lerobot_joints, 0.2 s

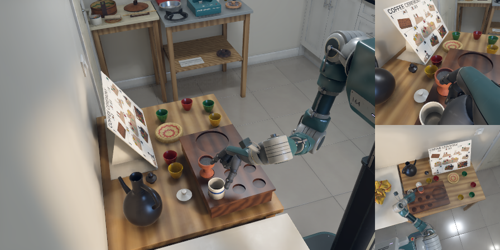R joints 10 -1 -33 113 -47 -104 114, 508 -86 1029, 63 4 -78, 5 -100 -1, 69, tips 15 -10 124, 15 104 124, 6 43 74, -10 41 66, -21 39 60. Torso joints 849. Base. Camera 775 615 1836, -19 -76 -63, -96 28 -6
{"j1.pos": 10.4, "j2.pos": -0.8, "j3.pos": -32.7, "j4.pos": 113.4, "j5.pos": -47.2, "j6.pos": -104.5, "j7.pos": 113.7, "grip.pos": 72, "thumb_x.pos": 15.0, "thumb_y.pos": -10.3, "thumb_z.pos": 123.6, "index_x.pos": 15.3, "index_y.pos": 104.2, "index_z.pos": 124.2, "middle_x.pos": 6.2, "middle_y.pos": 43.4, "middle_z.pos": 74.3, "ring_x.pos": -10.0, "ring_y.pos": 40.5, "ring_z.pos": 66.1, "little_x.pos": -21.2, "little_y.pos": 39.4, "little_z.pos": 59.6, "t1.pos": 848.6, "forward.pos": 0.0, "left.pos": 0.0, "turn_left.pos": 0.0}

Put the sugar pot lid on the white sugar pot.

{"j1.pos": 12.9, "j2.pos": -1.2, "j3.pos": -32.5, "j4.pos": 112.4, "j5.pos": -45.2, "j6.pos": -103.4, "j7.pos": 110.7, "grip.pos": 56, "thumb_x.pos": 15.0, "thumb_y.pos": 0.7, "thumb_z.pos": 124.5, "index_x.pos": 15.3, "index_y.pos": 93.2, "index_z.pos": 125.2, "middle_x.pos": 6.2, "middle_y.pos": 43.4, "middle_z.pos": 74.1, "ring_x.pos": -10.2, "ring_y.pos": 40.2, "ring_z.pos": 65.2, "little_x.pos": -20.9, "little_y.pos": 39.4, "little_z.pos": 59.8, "t1.pos": 848.6, "forward.pos": 0.0, "left.pos": -0.1, "turn_left.pos": 0.0}
